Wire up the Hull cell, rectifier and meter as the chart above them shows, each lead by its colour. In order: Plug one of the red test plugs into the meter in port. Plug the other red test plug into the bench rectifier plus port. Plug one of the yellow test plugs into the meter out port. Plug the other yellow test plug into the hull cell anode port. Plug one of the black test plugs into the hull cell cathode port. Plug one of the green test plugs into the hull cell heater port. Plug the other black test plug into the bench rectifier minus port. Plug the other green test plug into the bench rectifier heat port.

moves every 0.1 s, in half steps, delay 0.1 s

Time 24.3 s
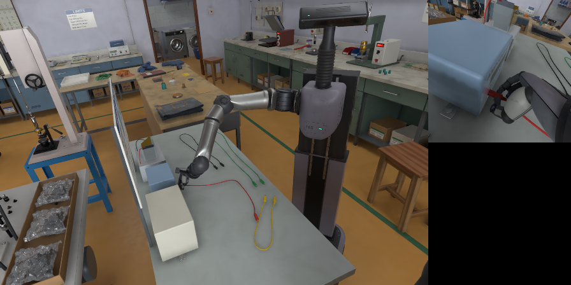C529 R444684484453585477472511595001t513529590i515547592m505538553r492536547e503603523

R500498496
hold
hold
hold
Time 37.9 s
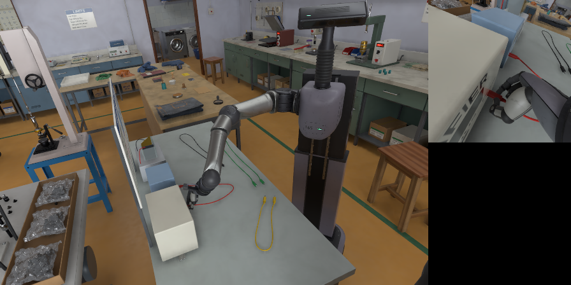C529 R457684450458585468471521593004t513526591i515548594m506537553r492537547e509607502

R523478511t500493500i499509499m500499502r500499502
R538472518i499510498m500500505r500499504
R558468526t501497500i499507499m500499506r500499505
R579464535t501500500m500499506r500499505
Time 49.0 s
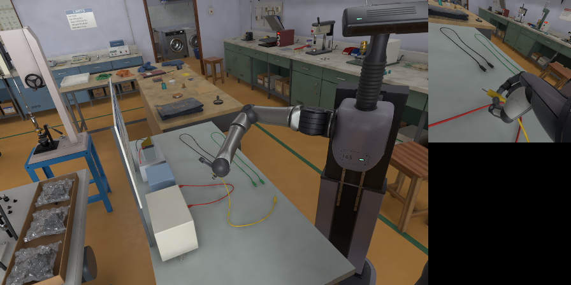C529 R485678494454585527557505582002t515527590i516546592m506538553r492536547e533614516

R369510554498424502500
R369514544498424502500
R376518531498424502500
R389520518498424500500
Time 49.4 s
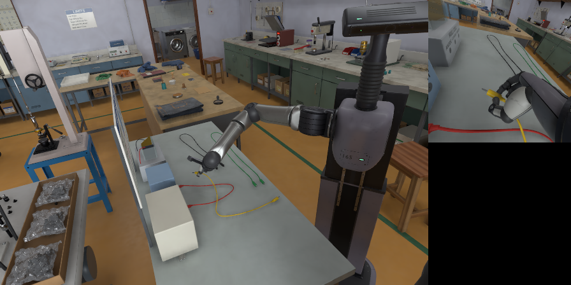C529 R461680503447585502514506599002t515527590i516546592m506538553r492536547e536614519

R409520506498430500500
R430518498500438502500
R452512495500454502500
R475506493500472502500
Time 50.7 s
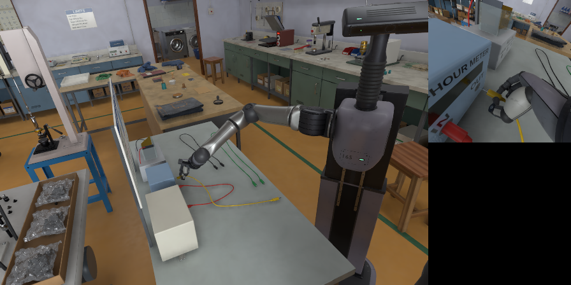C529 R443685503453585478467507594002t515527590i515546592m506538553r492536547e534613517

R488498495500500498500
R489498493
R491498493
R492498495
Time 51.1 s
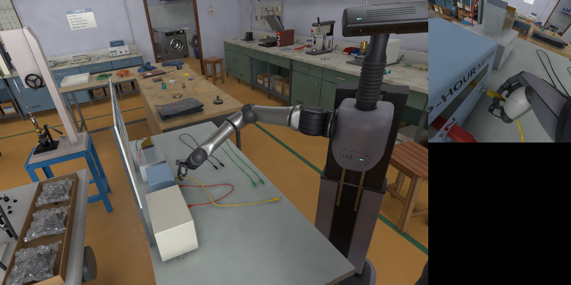C529 R441685502455586478467507594002t515527590i516546592m506538553r492536547e532613515

hold
hold
hold
Rt502516491i503486491
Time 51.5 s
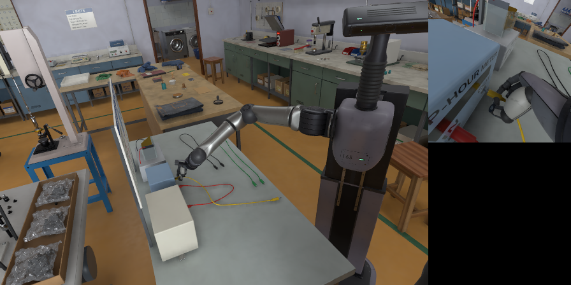C529 R440685502455586478467507594002t514527590i515546592m506538553r492536547e531613514

R498498496t503522486i505481485
R497496494t503523485i505480484
R493496491i505479484
R489496489t504523485
R485498488
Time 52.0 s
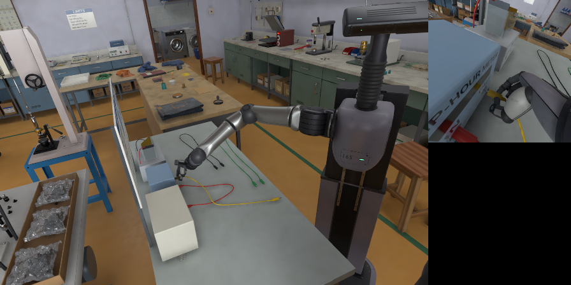C529 R439684501455586478467507594002t513528590i515547592m506538553r492536547e531613513

R483498488
R483498486
R483498486
R481500486i506478482
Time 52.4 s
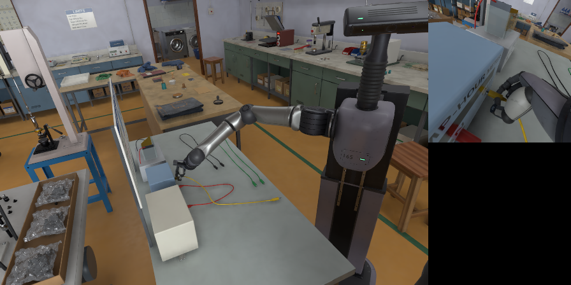C529 R439684501455586478468507594001t512528590i515547593m506538553r492536547e529612512

R480500484
R480500484
R498502498500500500500
hold
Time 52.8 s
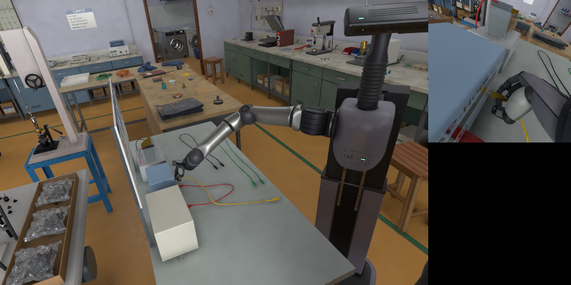C529 R438684501455586478468507594001t509529589i515547593m506538553r492536547e528612510

hold
hold
R498500496
hold
hold
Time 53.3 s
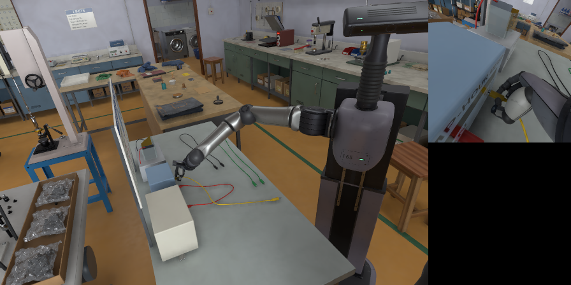C529 R438684501455586478468507594001t511529590i515547592m506538553r492536547e529612511

R497500494
R495498491500498500500
R491498489
R489498489
R485498486
R483498486
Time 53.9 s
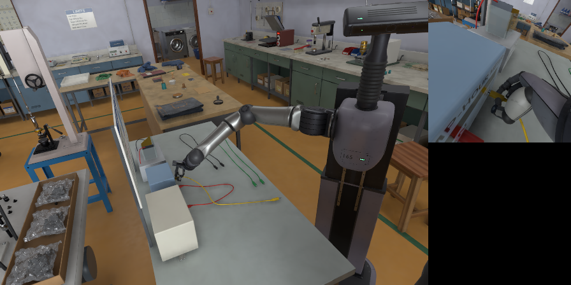C529 R438684501455587478468507594001t511529590i515547592m506538553r492536547e529612511

R482498484
R480500484
R478500484
R476500483
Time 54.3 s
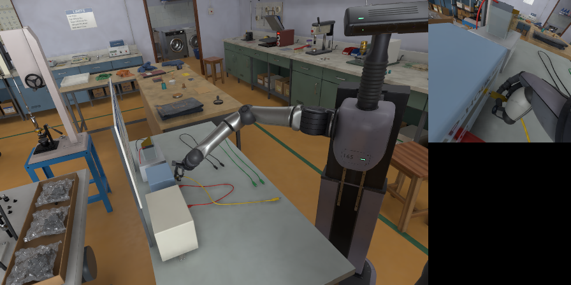C529 R437684500455587478468507594001t509529589i515547592m506538553r492536547e528612509

R474500481
hold
R480498484
hold
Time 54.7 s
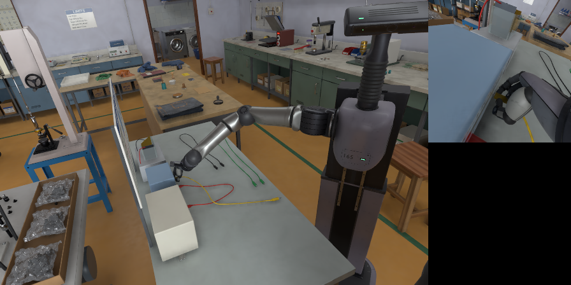C529 R435684500455587479468507595001t508529589i515546592m506538553r492536547e526612507

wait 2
R493500489t508519489i504481485
R501500490t504508496i502491495
R503500492t500499500i500500501
R505500492t500498500i500502500
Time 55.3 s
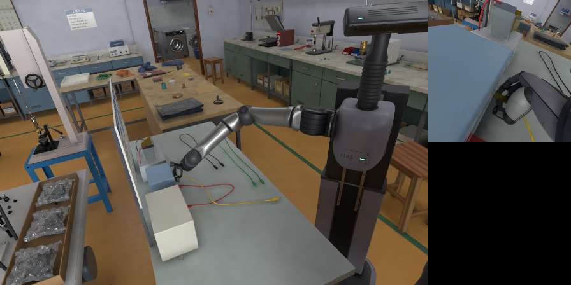C529 R436684500455586478468507594001t509529589i517547592m506538553r492536547e527612508

R517500496498498502500t500496500i499502500
R530500503t499496500i499503499
R537498508497500506500t502493501i499507499m500499503r500499503
R537494510t504497501i498507498m500500505r500498505
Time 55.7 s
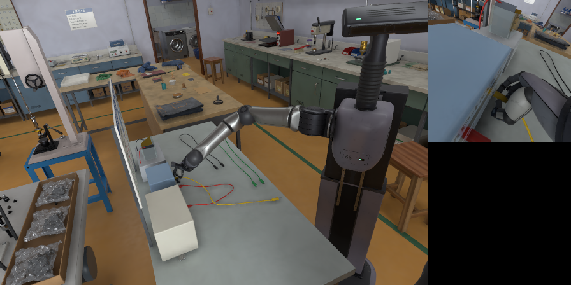C529 R438685499454586477467508594007t508525589i515551593m506538553r492536547e530613513

R527496507499500506500t505499501r500498506
Rt504502501i499501500m499500505r500499505
Ri500499500m499499504r500500504
Rt502501500m500499504
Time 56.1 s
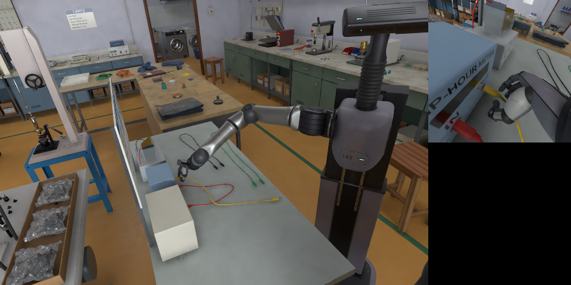C529 R442684501452584477467507594012t512522590i514557591m506538558r492534553e533613516

hold
Rt501500500
Rm500500501
hold
R504496502
R506496505
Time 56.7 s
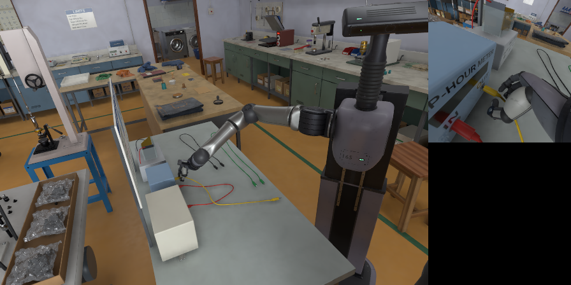C529 R442684501452584477467507594010t514523590i514556591m505536562r492534555e533613516

R506496505
hold
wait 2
Rt500504500i500495500
hold
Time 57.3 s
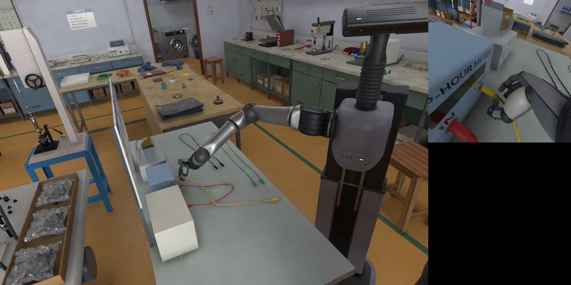C529 R442684502452584477467507594010t514523590i514556591m505536562r492534555e534614517

Rt500504500
Ri500495500
Ri500495500
Rt500498500i501495500
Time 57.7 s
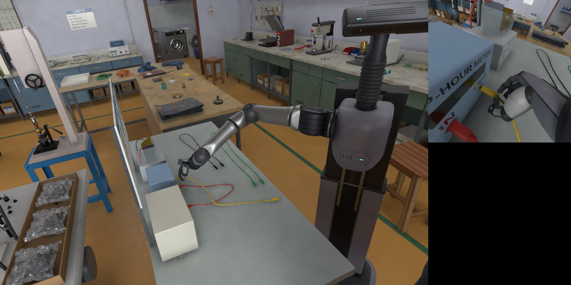C529 R442684502452584477467507594004t514527591i515551592m505536562r492534555e534614517

Rt500496500i501495500
Ri501495500
Rt500502499i500498499
Rt501511496i501493495m500500498r500500499
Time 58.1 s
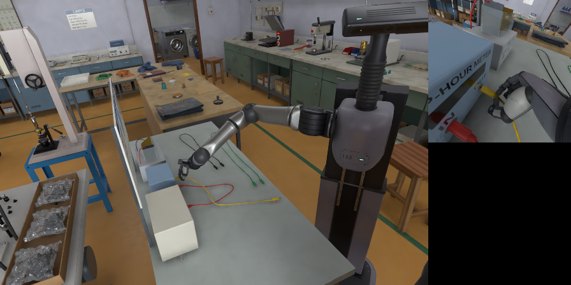C529 R442684502452584477467507594004t514525590i516545592m505536562r492534555e534614517

Rt502519491i503486489m500500497r500500497
Rt503522487i504483485
Rt503520488i504482486m500500497
Rt503517491i504484489m500500497r500500498
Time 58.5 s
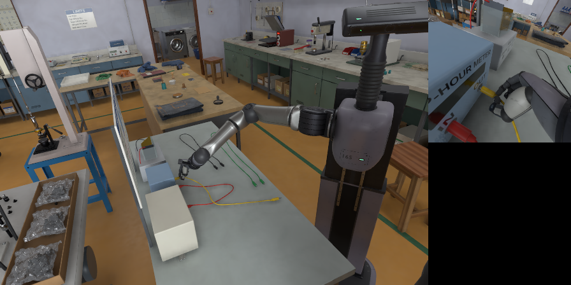C529 R442684502452584477467507594000t514530590i516544591m506537560r492534553e534614517

Rt503519488i504482486r500500498
Rt504522485i505480483m500500497r500500498
Rt504523484i505479482r500500498
Rm500500497r500500498
Rr500500498
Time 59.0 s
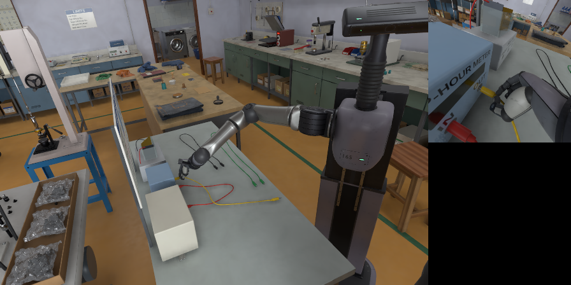C529 R443684502451584477467507594000t514531591i516545592m506537556r492534550e534614517

Rt504523483i506478480m500500498r500501498
hold
R498498496
R496498496m500501499r500501499
R493498493
R489498489
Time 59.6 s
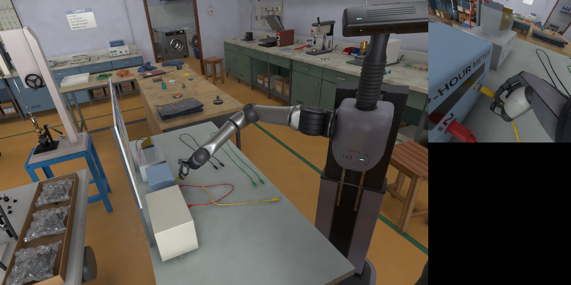C529 R443684502451584477467507594000t514531591i516545592m506537553r492535548e534614517

R487498487
R483498486
R482500484
R480500484
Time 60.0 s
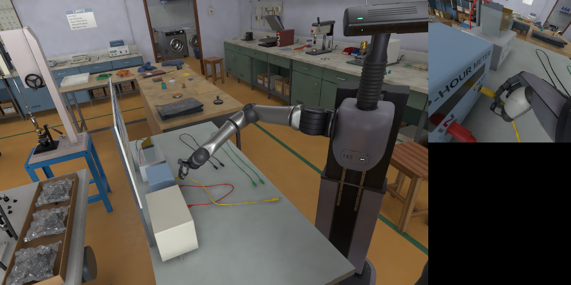C529 R442684502452584477468507594000t513531591i516545592m506538553r492536547e533613516

R482500484500498500500
R482498484
R478500484
R476500481
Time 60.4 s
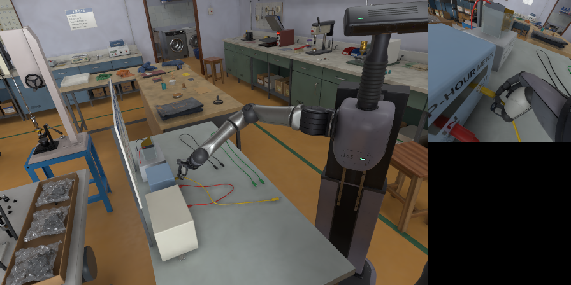C529 R441684502452585477467507594000t513531591i516545592m506538553r492536547e532613515

R496504496500500500500
R496504496
hold
hold
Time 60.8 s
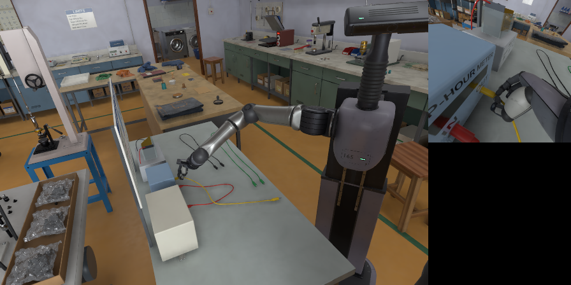C529 R441684502452585477468507594000t513531591i516545592m506538553r492536547e532613515

hold
hold
R500500496
R506498499
hold
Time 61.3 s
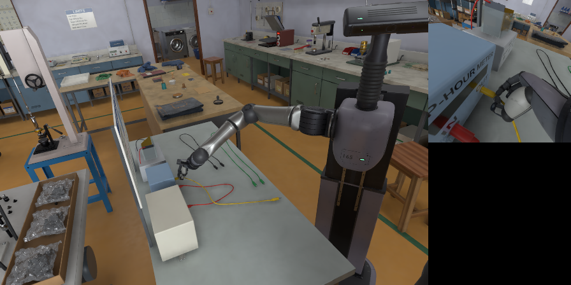C529 R441684502452584477468507594000t513531591i516545593m506538553r492536547e533613516

hold
R506498499
hold
hold
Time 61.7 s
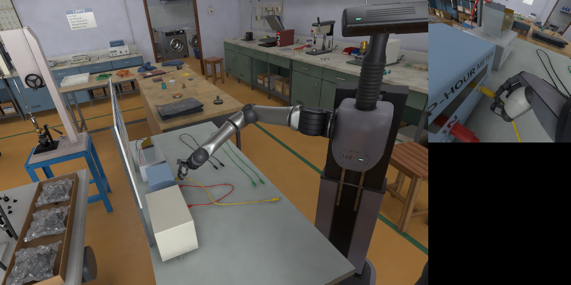C529 R441684501452584477467507594000t513531591i516545593m506538553r492536547e533613516

R506498501t505523483
R508498501t504517488i504485487m500500502r500499502
R510496503t502503496i501500496m500500505r500498505
R512492503t500492499i499512499m500498507r500499505
R517486506t499489500i498514500m500499507r500499505
R525478509t499488501i498513501r500499505
